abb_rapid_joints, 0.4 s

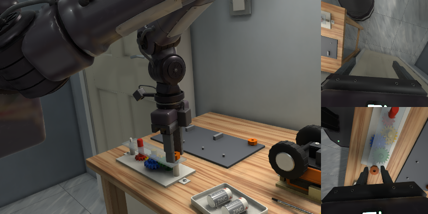R joints 125 51 -131 128 -68 9 -121, 381 -217 59, 0 0 -100, 98 21 0, 36. L joints 142 25 -146 71 -84 52 115, 555 307 292, 0 0 -100, 0 100 0, 110. Torso joints 630. Base. Camera -135 -656 373, 71 65 -28, 65 -75 -9
T_ROB_R: MoveAbsJ [124.8,51.1,-130.6,127.6,-67.7,9.0,-121.3], vmax, fine, tool0;
T_ROB_R: g_MoveTo 35.5;
T_ROB_L: MoveAbsJ [142.4,24.6,-145.9,70.7,-83.8,51.7,114.9], vmax, fine, tool0;
T_ROB_L: g_MoveTo 110.0;
Set_torso [630.2];
Set_base [0.0,0.0,0.0];

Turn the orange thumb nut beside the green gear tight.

T_ROB_R: MoveAbsJ [123.9,51.5,-129.3,127.4,-68.5,8.9,-150.0], vmax, fine, tool0;
T_ROB_R: g_MoveTo 20.5;
T_ROB_L: MoveAbsJ [142.4,24.6,-146.0,70.6,-83.8,51.8,114.8], vmax, fine, tool0;
